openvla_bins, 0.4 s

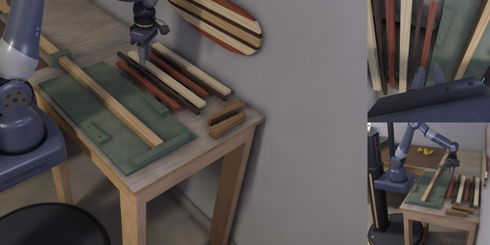R -134 -217 1313, -7 77 63, -36 57 -74, 23. Base. Camera 1670, 7 -77 -64

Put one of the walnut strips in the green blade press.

147 148 180 123 190 177 54 128 128 128
